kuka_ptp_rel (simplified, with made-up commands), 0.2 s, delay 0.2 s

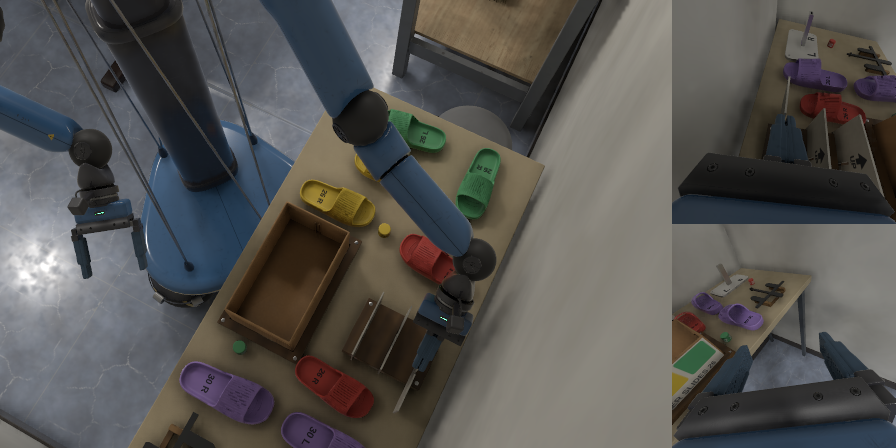R joints -43 -48 129 -63 -57 -97, 316 -224 145, 85 -22 -47, -26 -97 0, 94. L joints 17 34 45 56 -67 93, 708 233 105, 51 -64 -58, -78 -62 0, 2. Torso joints 745. Base. Camera 779 24 1367, -29 13 -95, 41 91 0

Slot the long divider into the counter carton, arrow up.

R: PTP_REL {A1 0.11, A2 0.03, A3 0.00, A4 0.04, A5 0.08, A6 -0.10}
L: PTP_REL {A1 -0.09, A2 -1.71, A3 9.76, A4 -1.97, A5 -4.38, A6 6.51}
L: GRIP(0.0)
